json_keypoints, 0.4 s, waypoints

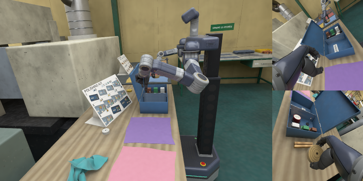R 351 -270 148, -1 0 -100, 54 84 0, 64, tips 15 4 124, 24 83 126, 6 83 125, -10 43 55, -22 42 51. L 384 411 269, 6 -17 -98, -32 93 -18, 36, tips 15 -21 124, 24 -72 125, 6 -72 126, -10 -40 66, -22 -39 59. Base. Camera 256 1344 603, 18 -92 -35, -98 -17 -8
{"right": {"points": [352.1, -270.4, 267.8, 328.5, -305.6, 147.9, 374.3, -234.9, 147.7], "thumb": [15.0, 3.6, 124.4], "index": [23.6, 82.9, 125.5], "middle": [6.4, 82.8, 125.2], "ring": [-9.7, 43.4, 55.5], "little": [-21.9, 42.2, 50.5]}, "left": {"points": [377.2, 431.9, 387.0, 375.0, 437.2, 263.9, 393.2, 385.1, 274.1], "thumb": [15.1, -21.3, 124.3], "index": [23.6, -72.5, 125.0], "middle": [6.2, -72.3, 125.5], "ring": [-10.1, -40.0, 66.0], "little": [-21.7, -39.2, 59.2]}, "base": [0.0, 0.0, 0.000]}

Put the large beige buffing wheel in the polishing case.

{"right": {"points": [370.9, -115.0, 263.2, 350.6, -143.0, 143.2, 391.7, -87.1, 143.2], "thumb": [15.4, 21.7, 123.7], "index": [22.6, 73.4, 125.0], "middle": [6.5, 74.1, 123.9], "ring": [-9.9, 43.6, 55.3], "little": [-21.5, 42.2, 50.5]}, "left": {"points": [377.5, 432.3, 387.1, 375.2, 437.4, 264.1, 393.3, 385.8, 274.2], "thumb": [14.8, -21.0, 124.3], "index": [23.6, -72.5, 124.9], "middle": [6.1, -71.7, 125.5], "ring": [-10.2, -40.0, 65.8], "little": [-21.6, -39.4, 58.3]}, "base": [0.2, 0.0, 0.000]}
